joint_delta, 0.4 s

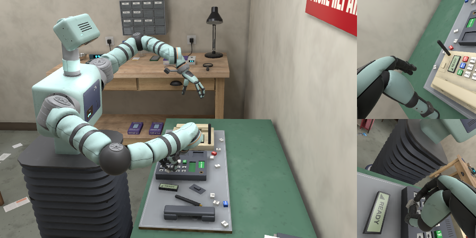R joints 69 53 -65 91 150 -107 -63, 422 -157 67, 0 1 -100, -82 57 0, 5, tips 15 26 90, 15 49 91, 5 37 53. L joints 93 89 -81 118 101 -58 46, 492 253 216, 0 0 -100, -91 42 0, 81, tips 13 10 103, 18 -89 104, 3 -90 105. Torso joints 258. Base. Camera 578 -1141 756, -10 90 -43, 99 10 -3

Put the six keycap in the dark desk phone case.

R575382438413573310405495t501506497i501494497m500500500 L500500500501500500500500 B500500500
